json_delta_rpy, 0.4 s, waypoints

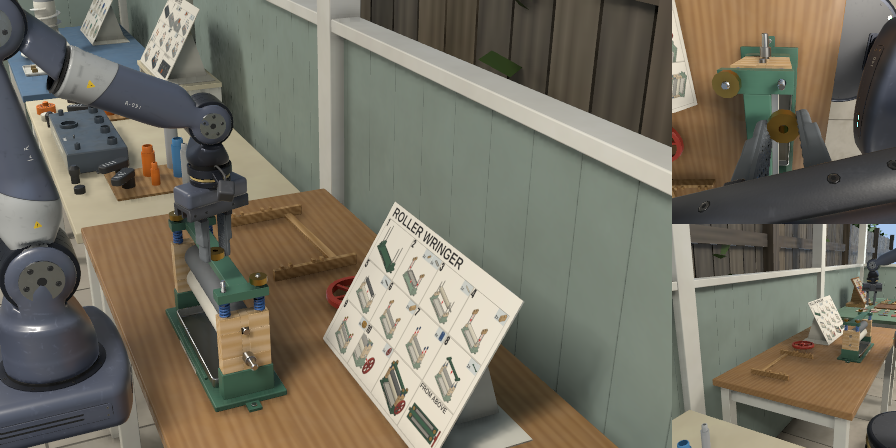R 335 5 276, 0 1 -100, -95 -31 0, 27. Base. Camera 14 -1270 898, 35 84 -41, 92 -39 -1

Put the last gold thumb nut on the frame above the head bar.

{"arm": {"position": {"x": 1.0, "y": -11.6, "z": -0.2}, "rotation": {"roll": -0.4, "pitch": 0.0, "yaw": 2.4}, "grip": 0.00}, "base": {"forward": 0.0, "left": -0.1, "turn_left": 0.0}}
